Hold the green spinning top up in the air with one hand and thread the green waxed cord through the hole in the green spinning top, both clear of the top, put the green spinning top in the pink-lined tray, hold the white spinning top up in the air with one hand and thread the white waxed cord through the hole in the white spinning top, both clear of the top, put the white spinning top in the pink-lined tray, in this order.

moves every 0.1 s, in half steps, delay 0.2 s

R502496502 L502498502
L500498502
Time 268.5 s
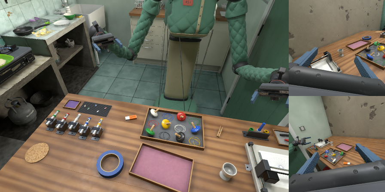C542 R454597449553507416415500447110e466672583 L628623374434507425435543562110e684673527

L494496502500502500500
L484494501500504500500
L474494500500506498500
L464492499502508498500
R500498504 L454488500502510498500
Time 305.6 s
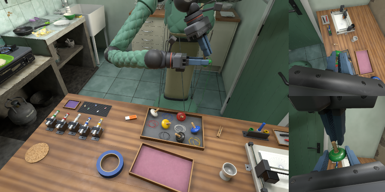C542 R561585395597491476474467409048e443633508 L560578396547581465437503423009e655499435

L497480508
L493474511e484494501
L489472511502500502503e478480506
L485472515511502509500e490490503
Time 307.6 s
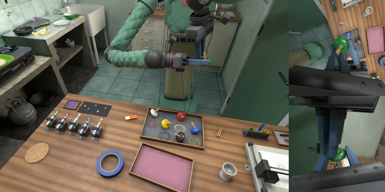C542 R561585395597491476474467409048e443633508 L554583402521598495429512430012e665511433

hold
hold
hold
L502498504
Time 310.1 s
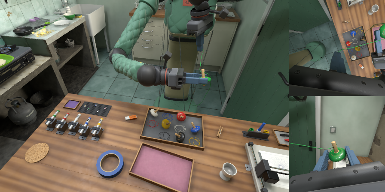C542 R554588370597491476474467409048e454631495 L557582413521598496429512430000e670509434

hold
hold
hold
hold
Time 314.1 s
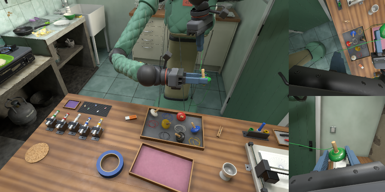C542 R554588370597491476474467409048e454631495 L557582413521598496429512430000e670509434

hold
L502498504500500500500
L502498504
hold
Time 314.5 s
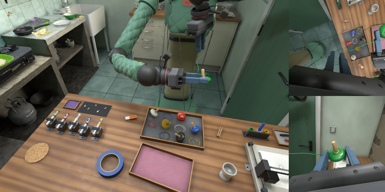C542 R554588370597491476474467409048e454631495 L557582413520598496429511430030e670509434

hold
L502494502
L500484502
R500498500500500502500 L496470504
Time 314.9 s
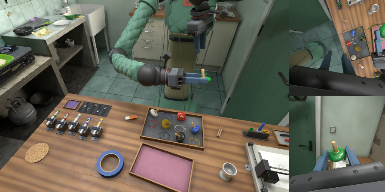C542 R554588370597491476474467409048e454631495 L557582413520598496429512430030e670509434

R494502494506504506500 L492452505
R487510487513508511500 L491444507e484484501
R476518478519512515500 L492452507e484484501
R467522468523516518500 L496468504
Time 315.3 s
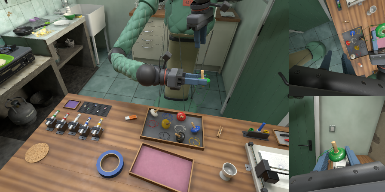C542 R552590369596496473473470408048e451628495 L555573413520598496429512430030e668505435

R465528467528518520500 L500484502
R465528465528520520500
R465528465528520520500
R465526467526520520500
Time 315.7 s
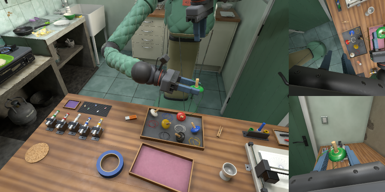C542 R545596361592514463465484408048e441616494 L554569414520598496429512430030e668503436

R463526469525522518500
R463526469525524518500
R461526469523526518500
R461524467523526518500e494440472
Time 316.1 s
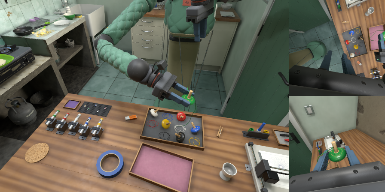C542 R537603354582533454452496412048e434603491 L554570414520598496429512430030e668503436

R461526469523526516500e500446470
R463524469523526516500
R463526469521528516500
R461524469521528516500
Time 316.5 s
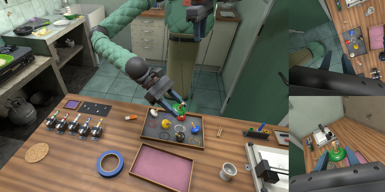C542 R528609347568551447437503423048e431591488 L554570414520598496429512430030e668503436

R462526471519530517500
R461524469519530517500
R461522469517530515500
R460524471517532515500
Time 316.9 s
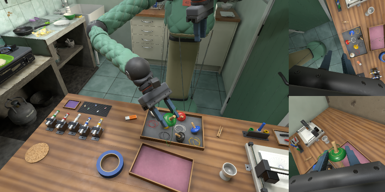C542 R520614340552564443423506436048e431585485 L554570414520598496429512430030e668503436

R460524471515532515500
R464520473513530515500
R472514480511524511500
R481510489507518508500
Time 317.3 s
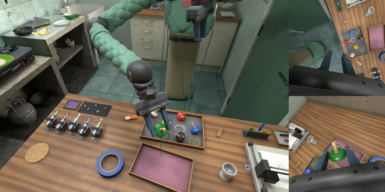C542 R511621333529576442409503458048e436578478 L554570414520598496429512430030e668503436

R492502495
R500496500500502502500
hold
hold
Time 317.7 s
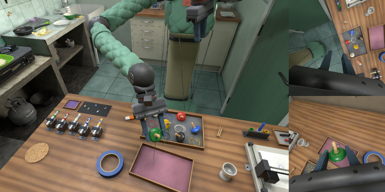C542 R508622331522579442406501466048e438577477 L554570414520598496429512430030e668503436

hold
hold
hold
R504496504
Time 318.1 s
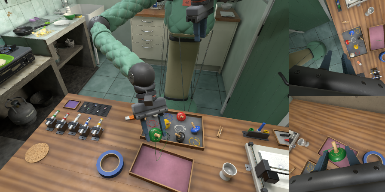C542 R508622331522579442406501465048e438577476 L554570414520598496429512430030e668503436

hold
hold
hold
hold
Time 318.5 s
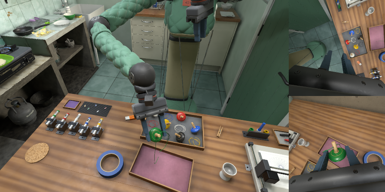C542 R508622331522579442406501465048e438577477 L554570414520598496429512430030e668503436

hold
hold
hold
hold
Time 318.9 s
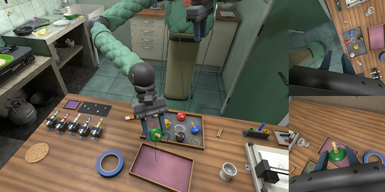C542 R508622331522579442406501465048e438577477 L554570414520598496429512430030e668503436

hold
hold
hold
hold
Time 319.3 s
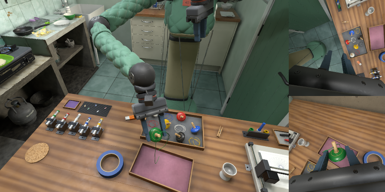C542 R508622331522579442406501465048e438577477 L554570414520598496429512430030e668503436

hold
hold
hold
hold
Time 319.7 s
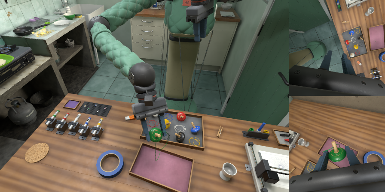C542 R508622331522579442406501465048e438577477 L554570414520598496429512430030e668503436

hold
hold
hold
hold
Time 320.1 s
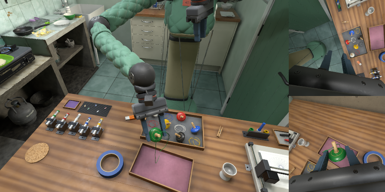C542 R508622331522579442406501465048e438577477 L554570414520598496429512430030e668503436

hold
hold
hold
hold
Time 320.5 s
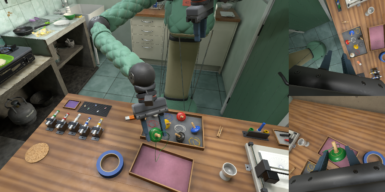C542 R508622331522579442406501465048e438577477 L554570414520598496429512430030e668503436

hold
hold
hold
hold
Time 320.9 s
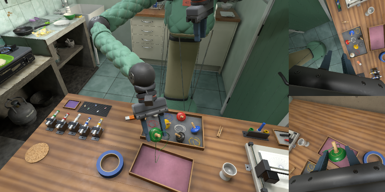C542 R508622331522579442406501465048e438577477 L554570414520598496429512430030e668503436

hold
hold
hold
hold
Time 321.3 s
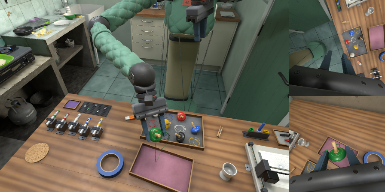C542 R508622331522579442406501465048e438577477 L554570414520598496429512430030e668503436

hold
R500506504
R500520504
R498544504
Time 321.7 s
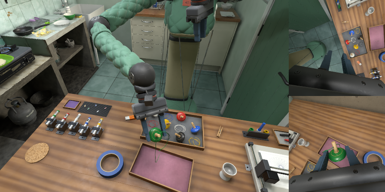C542 R508623331522579442406501465048e438577477 L554570414520598496429512430030e668503436

R498562502
R496576502
R494580504
R494580504e527538492
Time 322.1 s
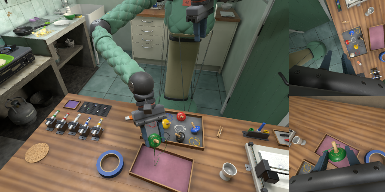C542 R507636331522579443406501465048e439583477 L554570414520598496429512430030e668503436

R496582506
R496578504
R496578506
R496562502
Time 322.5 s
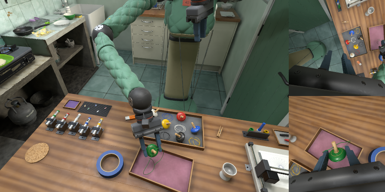C542 R505654332522579443406501465048e441590478 L554570414520598496429512430030e668503436

R498548504
R500534502
R502528504
R502522504
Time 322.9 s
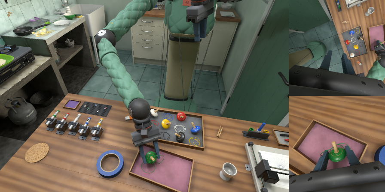C542 R505665332522579443406501465048e444596479 L554570414520598496429512430030e668503436

R502516504
R502508502
hold
hold
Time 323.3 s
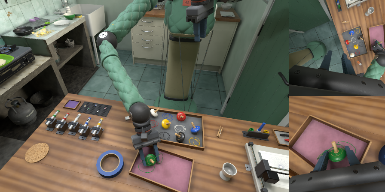C542 R505670332522579442406501465048e445598479 L554570414520598496429512430030e668503436

hold
hold
R502498504500500500518
hold
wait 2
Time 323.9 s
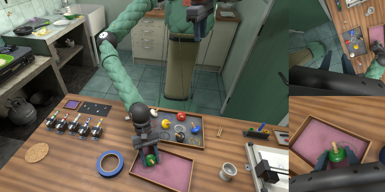C542 R505670332522579442406501465059e445598479 L554570414520598496429512430030e668503436

R502488504 L500502502498500502527
R501476508 L496514502494502504500
R497458514 L488532503491506507500
R496440520 L478554504485510511500e489532487
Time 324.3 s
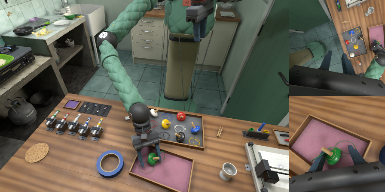C542 R504669332522579442406501465066e444597479 L554570413519598495429510430040e668504436

R492420531500500500504 L470574504477512514500
R491406541498498500500 L466584505473514516500
R488408557496496500500e452466530 L464590503471516518500
R490416577492494499500e441472545 L464592503471516518500
